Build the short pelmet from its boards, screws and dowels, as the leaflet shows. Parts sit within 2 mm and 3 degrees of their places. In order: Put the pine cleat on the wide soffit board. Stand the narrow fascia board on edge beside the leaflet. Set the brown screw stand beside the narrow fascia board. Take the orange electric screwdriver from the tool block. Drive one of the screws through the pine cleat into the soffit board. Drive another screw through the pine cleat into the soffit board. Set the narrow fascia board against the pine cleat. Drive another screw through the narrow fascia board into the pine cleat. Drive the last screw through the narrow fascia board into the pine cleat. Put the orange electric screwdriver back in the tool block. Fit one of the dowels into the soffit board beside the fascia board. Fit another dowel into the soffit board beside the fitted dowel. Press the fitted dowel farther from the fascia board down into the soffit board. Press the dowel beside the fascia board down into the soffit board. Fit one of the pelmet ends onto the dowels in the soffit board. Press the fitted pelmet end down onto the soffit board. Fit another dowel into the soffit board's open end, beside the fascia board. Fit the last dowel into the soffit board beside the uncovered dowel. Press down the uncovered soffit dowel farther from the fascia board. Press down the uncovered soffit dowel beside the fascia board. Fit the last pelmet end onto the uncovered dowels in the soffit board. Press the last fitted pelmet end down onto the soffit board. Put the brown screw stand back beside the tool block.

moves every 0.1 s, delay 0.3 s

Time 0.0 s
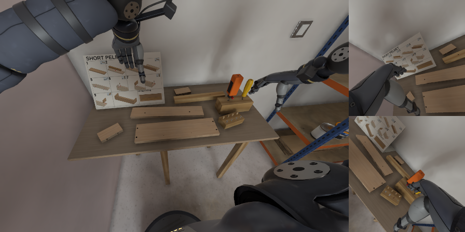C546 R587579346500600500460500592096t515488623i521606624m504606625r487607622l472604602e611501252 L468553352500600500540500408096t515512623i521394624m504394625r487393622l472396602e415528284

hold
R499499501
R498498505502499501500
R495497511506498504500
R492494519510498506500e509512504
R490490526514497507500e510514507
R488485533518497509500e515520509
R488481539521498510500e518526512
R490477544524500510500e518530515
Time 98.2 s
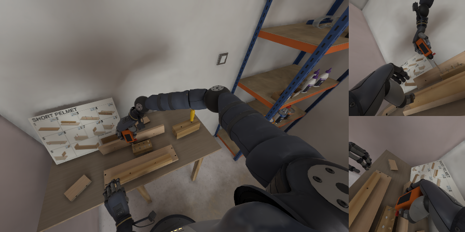C546 R439641346498600501403498477036t515522624i522572625m504573625r488572622l473569609e537572336 L434666294460554574534584457040t515481624i521426625m504425625r488425622l472423609e399623216

R501505500
hold
hold
hold
hold
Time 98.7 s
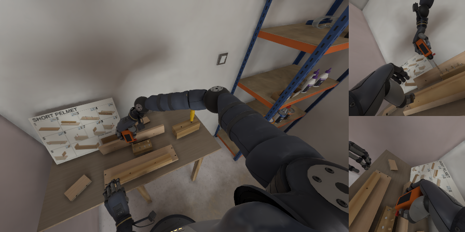C546 R438642346498600501403498477036t515522624i522572625m504573625r488573622l473569609e537572337 L434666294460554574533584457040t515481624i521426625m504425625r488425622l472423609e398623217

Rt502534489
hold
hold
hold
hold
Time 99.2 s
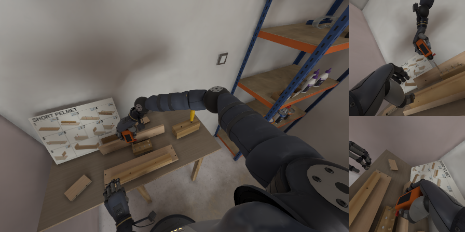C546 R438641346498600501403498477036t515522624i522572625m504573625r488573622l473569609e537572337 L434666294460554574534584457040t515481624i521426625m504425625r488425622l472423609e399623217

hold
hold
R501498500
R501492500
R500484500
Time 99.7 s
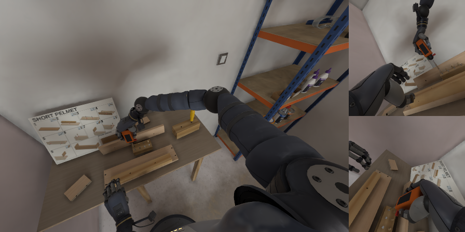C546 R438641346498600501403498477036t515522624i522572625m504573625r488572622l473569609e537572337 L434666294460554574534584457040t515481624i521426625m504425625r488425622l472423609e399623216

R500477500
R500472498e502481504
R500468497500502500500
R500461493500508500500
R500457487500513500500
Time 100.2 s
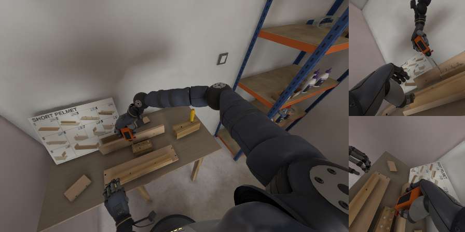C546 R439633345498600501403498477036t515522624i522572625m504573625r488572622l473569609e538566338 L434666294460554574534584457040t515481624i521426625m504425625r488425622l472423609e399622216

R500462476500515500500
R500471466500516500500
R500484457500517500500
R499496453500516500500
R499507453499516500500
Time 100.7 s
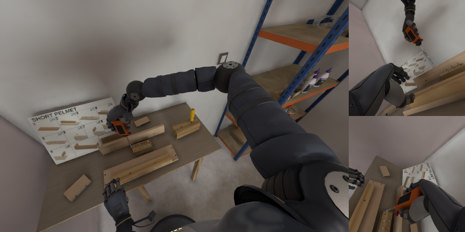C546 R439613335498600502400498500036t515522624i522572625m504573625r488572622l473569609e542548338 L434665294460554574533584457040t515481624i521426625m504425625r488425622l472423609e398622216

R499514458499516500500
R500525470500515500500
R500534482500513501500e481528498
R500532491500508501500e488523499
R500522497500503500500
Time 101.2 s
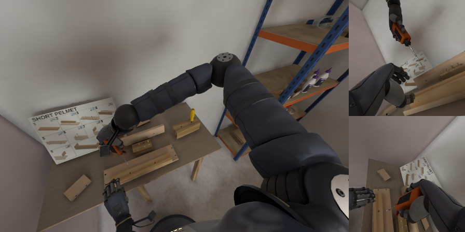C546 R439619313499600503404498529036t515522624i522572625m504573625r488572622l473569609e533548338 L434665294460554574534584457040t515481624i521426625m504425625r488425622l472423609e399622216

R500511500
hold
hold
hold
hold
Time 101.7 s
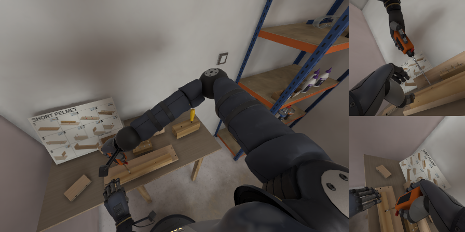C546 R438630310499600503407498536036t515522624i522572625m504573625r488572622l473569609e530556337 L434666294460554574534584457040t515481624i521426625m504425625r488425622l472423609e399622216

hold
R501498500
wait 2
R500499500
Rt503533489m500488496
R500500500
R500503500
R501505500499500500500
R501506500
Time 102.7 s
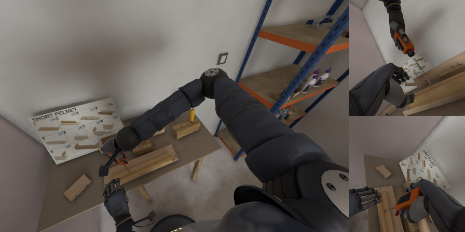C546 R438629311499600503407498536036t516522624i522572625m504573625r488572622l473569609e530556337 L434666294460554574534584457040t515481624i521426625m504425625r488425622l472423609e399622216

R500506500
R500508499
R500510499
R500510500
R500510500
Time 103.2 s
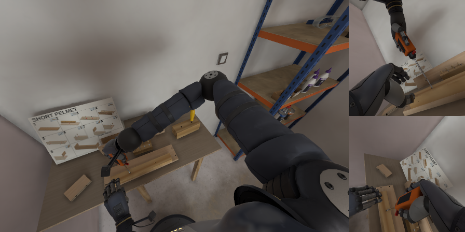C546 R438634311499600502407498536036t516522624i522572625m504573625r488572622l473569609e530559337 L434666294460554574534584457040t515481624i521426625m504425625r488425622l472423609e399622216

R501508500
R501505499
R500504499
R500503500
R501504500t501534489
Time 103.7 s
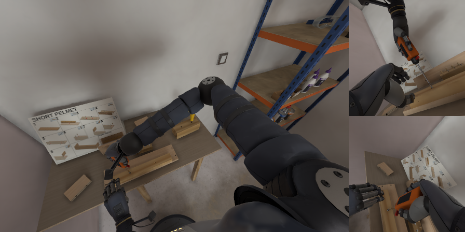C546 R439639311499600502407498536036t516522624i522572625m504573625r488572622l473569609e530563336 L434666294460554574534584457040t515481624i521426625m504425625r488425622l472423609e399622216

R501505500500501500500
R501507501
R501508501
R501509501
R501510501
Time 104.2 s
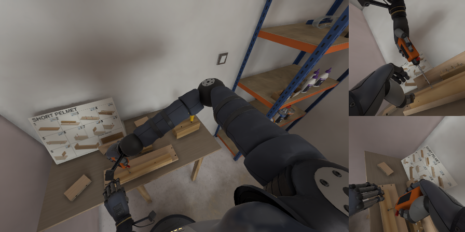C546 R438640311498600502407497537036t515522624i522572625m504573625r488573622l473569609e530565337 L434666294460554574533584457040t515481624i521426625m504425625r488425622l472423609e398623217

hold
R501510502
hold
Rt504534488
hold
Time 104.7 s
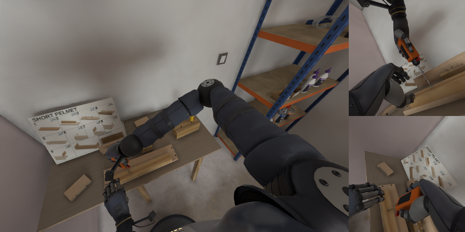C546 R438640311498600502407497536036t514521624i522572625m504573625r488573622l473569609e529565337 L434666294460554574533584457040t515481624i521426625m504425625r488425622l472423609e398623217

hold
R502509502t504536487i498480494m500487496
Rt505537487
Ri499479494r500494498
Rt505538486
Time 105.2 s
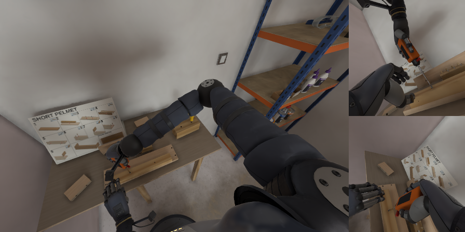C546 R438640311498600502407498536036t515521624i522572625m504573625r488573622l473569609e529565337 L434666294460554574533584457040t515481624i521426625m504425625r488425622l472423609e398623217

R501508502t505537486i499479494
R501508501
R501508501e499504499
Re499504499
hold
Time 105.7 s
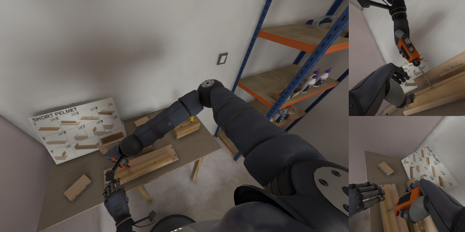C546 R438641311498600502407498536036t515522624i521572625m504573625r487572621l473569609e529565337 L434665294460554574533584457040t515481624i521426625m504425625r488425622l472423609e398623217

R502508502
hold
hold
hold
Rt505536487i499480494r501495499
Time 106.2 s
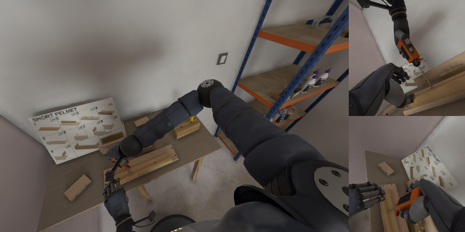C546 R438641311498600502407498536036t515522624i521572625m504573625r487572621l473569609e529565337 L434666294460554574533584457040t515481624i521426625m504425625r488425622l472423609e398623217

hold
R501508502
hold
R501509502
hold
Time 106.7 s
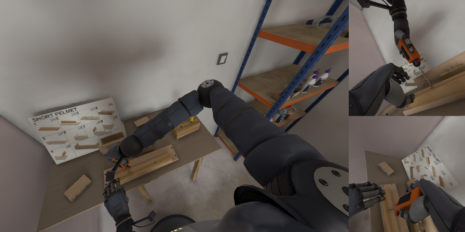C546 R438641311498600502407498536036t515522624i521572625m504573625r487572621l473569609e529565337 L434666294460554574533584457040t515481624i521426625m504425625r488425622l472423609e398623217

R502510502
hold
R502511502
hold
R502511502t505537486m500488496
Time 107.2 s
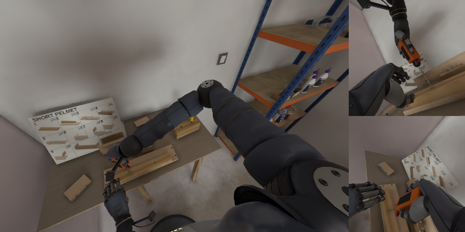C546 R438641311498600502407498536036t514521624i521572625m504573625r487573621l473569609e529566337 L434666294460554574533584457040t515481624i521426625m504425625r488425622l472423609e398623217

hold
R502511502
hold
R502511502t505538486i500479494r501495499
hold
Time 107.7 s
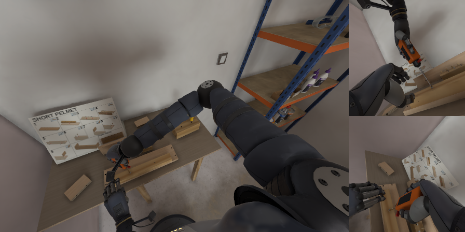C546 R438642311498600502407497536036t514521624i521572625m504573625r487573621l473569609e529566337 L434666294460554574533584457040t515481624i521426625m504425625r488425622l472423609e398623217

hold
hold
R502511502
hold
Rr500495499
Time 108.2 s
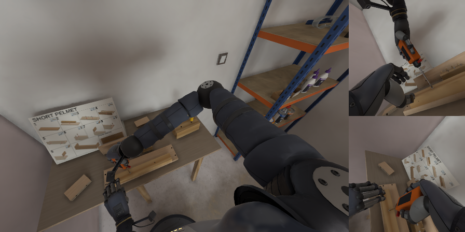C546 R438642311498600502407497536036t512522624i522571625m504573625r488574621l473569609e529566337 L434666294460554574533584457040t515481624i521426625m504425625r488425622l472423609e398623217

hold
hold
hold
R502511503
hold
